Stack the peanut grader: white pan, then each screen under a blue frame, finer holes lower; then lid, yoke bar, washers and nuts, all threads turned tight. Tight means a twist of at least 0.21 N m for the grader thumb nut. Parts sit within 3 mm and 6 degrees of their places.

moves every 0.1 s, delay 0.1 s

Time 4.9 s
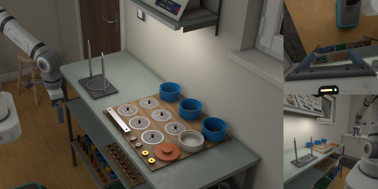C533 R415710539499600500458500591110e342616583

hold
B500500498
B500500491
B500500482
B500500469
R500500499 B500500456
R500500499 B500500444
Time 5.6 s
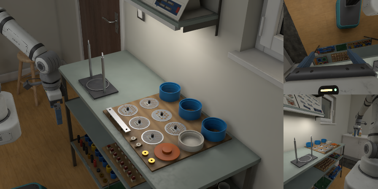C533 R413710535499600500462500592110e341616582

R499500499 B500500433
B501499421
B500499411
R499500499 B501499401
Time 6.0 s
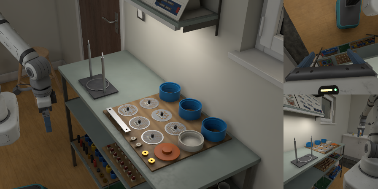C533 R405710522499600500474500596110e340616578

B501499393
R500500499500501500500 B501499386
B500498379
B500498376
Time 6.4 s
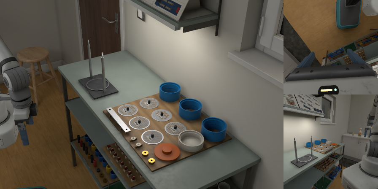C533 R392710506499600500491500600110e338616573

B500498374
B500497372
R499500500 B502496372
B501497376
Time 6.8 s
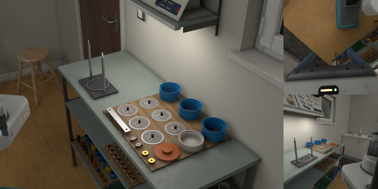C533 R368710489499600500516500599110e333616566

B499498377
B500494382
B502492393
R503503496 B498497405
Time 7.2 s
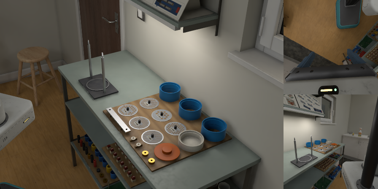C533 R338711474500600501543500590110e325616560

B498495411
B499491424
B498492433
R501500502 B497494442
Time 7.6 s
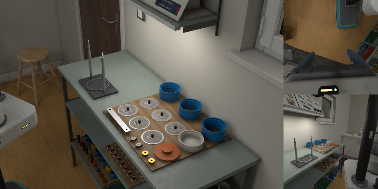C533 R319710472500600501558500582110e321616558

B499492452
R501502496 B499491463
B497493475
R501497504500499500500 B498492486
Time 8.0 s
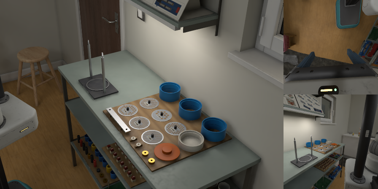C533 R307711471500600501566499575110e318616557

R502499501500499500500 B503491497
B510492507
B518493521
B526494535
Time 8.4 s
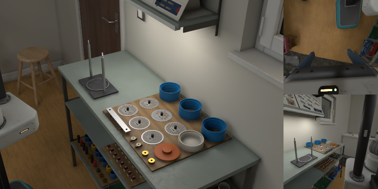C533 R307710469500600501568500574110e321616553

B533495549
B539496564
R502500500 B544498575
R501500500 B549500584
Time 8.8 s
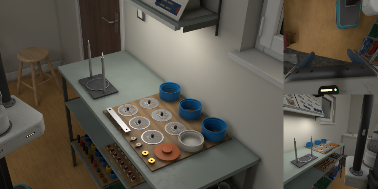C533 R320710461500600501565500576110e330616547

B553502590
B556503591
R500500500 B557505592
B557506590
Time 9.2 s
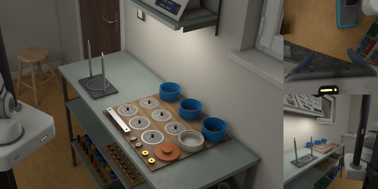C533 R352710450500600501555500583110e351616536

B555507587
B552508582
B549510574
B545511563
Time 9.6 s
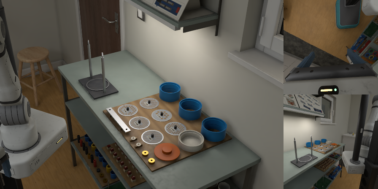C533 R390710442499600501541499591110e375616527

B539511551
R498500500 B532512535
R498500500 B525513518
R498500500 B517514506
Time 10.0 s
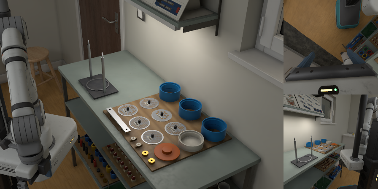C533 R422710442499600501527500596110e395616523

B509514496
hold
hold
R499499500
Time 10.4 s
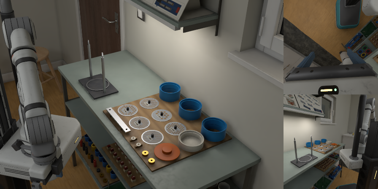C533 R429711442499600501524500597110e399616522

hold
hold
hold
R509502511500500500460 B500500500
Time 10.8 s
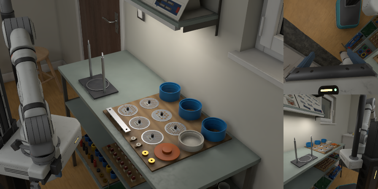C533 R428710441499600501525500597110e399616522

R520504522500498500460
R529507532500493500460
R532509535500487500500
R533512536500483499460
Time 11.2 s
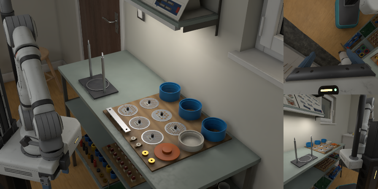C533 R436712451499600500519500598097e400615528

R533513536500481499460
R532512536501480500460
R531513536501480500460
R532513535501480499463
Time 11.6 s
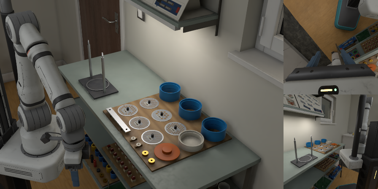C533 R448717463499600500496500600065e401615531

R532513536500480499500
R532513536500480499500
R532513535500480499500
R532513535501481500500
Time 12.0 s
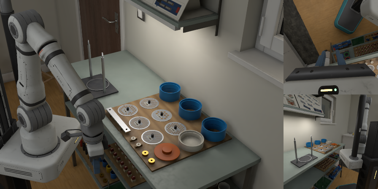C533 R460722478499600500468500595029e403615533

R532513535501481500500
R532513535501480499500
R532513535500480499500
R532513535500480499500
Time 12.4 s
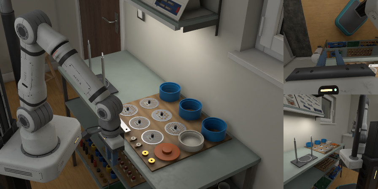C533 R475728493499600500441499581028e411616533

R533513535500481499500
R532513535501481500500
R532513535501480500500
R532513535501480499500
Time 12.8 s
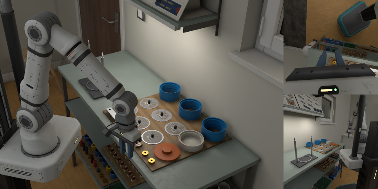C533 R486733506499600500424500565028e417617534

R532512536500480499500
R532511536500481499500
R533510536500481500500
R533509535501480500500
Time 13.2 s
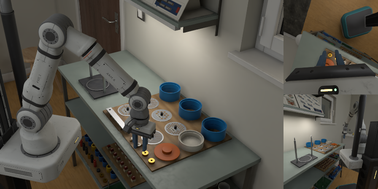C533 R500738522500600499408500538028e431622538

R533509536501480499500
R533509537501483499500
R534509538500486499500
R536510539500491500500
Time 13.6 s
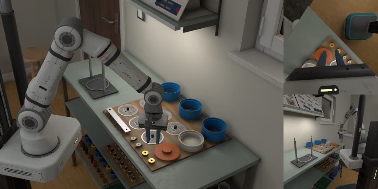C533 R512742535500600500401500516028e439625541

R537511541
R538512542
R538512542
R537513542
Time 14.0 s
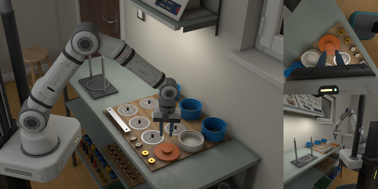C533 R526746551499600500400499508028e451633548

R536514540
R530515533
R522514524
R511509513
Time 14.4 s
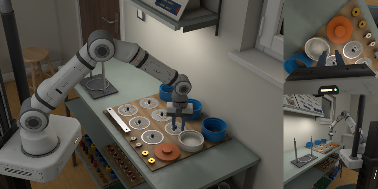C533 R540752567499600499400499508028e462644556

R504503505
hold
hold
hold
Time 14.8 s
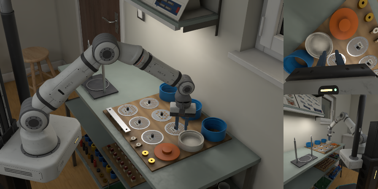C533 R543754570500600500400500508028e465647558

R498510496
R497520493
R497528492
R498528494
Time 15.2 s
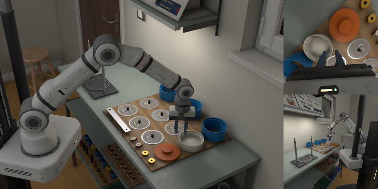C533 R543761568500600500400500508028e467649557

R498524497
R499517499
R499509500
hold
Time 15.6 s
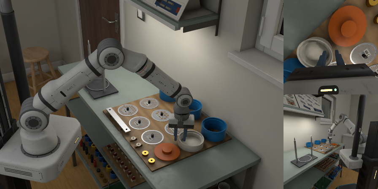C533 R542768567500600500400500508028e469652557

hold
R500499500500500500472
hold
hold
hold
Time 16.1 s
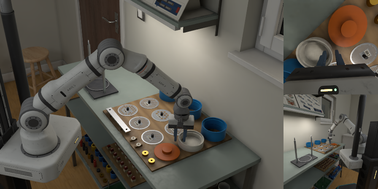C533 R542768567500600500400500508024e469652557

hold
hold
R500499500
R500492500
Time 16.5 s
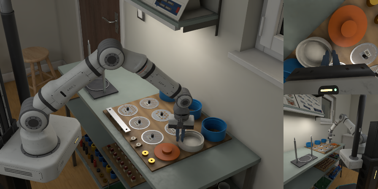C533 R542768567500600500400500508010e469652557

R500485500
R500480500
R499482500
R500489500
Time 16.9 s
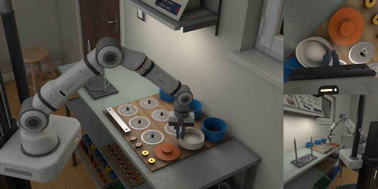C533 R542763567500600500400500508010e467649557

hold
R500500500
hold
R499499500500500499500
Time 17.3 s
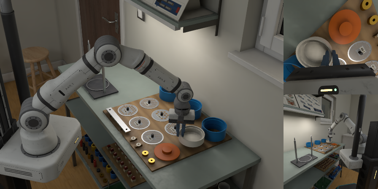C533 R542761567499600500400499508010e467649557

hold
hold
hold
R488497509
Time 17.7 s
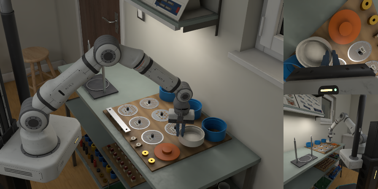C533 R542761567500600500400500508010e466648556

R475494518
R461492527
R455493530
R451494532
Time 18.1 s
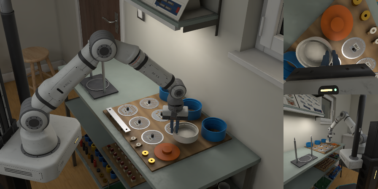C533 R534759573501600500400501508010e461643559

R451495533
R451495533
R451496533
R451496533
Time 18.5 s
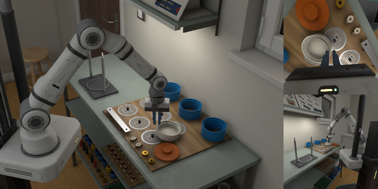C533 R514757586501600500400501508006e449634565

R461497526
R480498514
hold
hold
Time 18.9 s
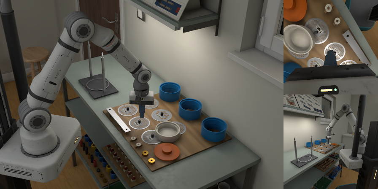C533 R499756596501600500400501508000e440630569

R509496493500502500528
R519493486500503500500
R531495477500505500500
R537499473500506501500
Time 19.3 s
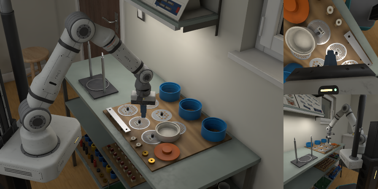C533 R502754594501600500401501510000e441630567

R533504476500505501500
R524507482
R512506490
R505503496500500499500
